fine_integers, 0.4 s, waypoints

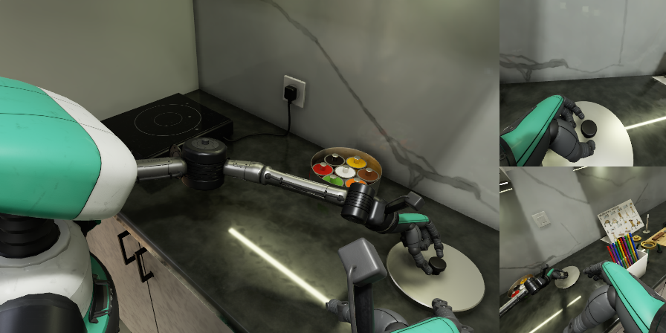R 454 -220 1170, 22 77 -59, 95 -31 -5, 96, tips 15 -12 123, 21 106 124, 4 106 125, -13 107 122, -28 104 102. L 762 -7 920, 32 -58 -75, -87 -49 0, 28, tips 15 -17 124, 15 -77 126, 6 -44 74, -10 -41 66, -22 -39 59. Base. Camera 223 -429 1552, 25 78 -58, 95 -30 1
45353,-22017,117008,-19506,-13830,-9439,9600,1495,-1204,12306,2112,10565,12424,395,10633,12532,-1255,10668,12163,-2813,10437,10222,76173,-747,92011,22798,-13351,8647,2844,1545,-1697,12422,1504,-7693,12558,630,-4390,7384,-965,-4057,6623,-2154,-3904,5936,0,0,0

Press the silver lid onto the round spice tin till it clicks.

45359,-22038,117017,-19504,-13830,-9443,9600,1492,-1200,12307,2113,10562,12425,393,10631,12533,-1256,10666,12164,-2814,10435,10224,76324,-1455,90705,22887,-13318,8756,1985,1520,-2179,12422,1511,-6812,12562,629,-4391,7394,-970,-4039,6577,-2137,-3897,5936,9,2,2
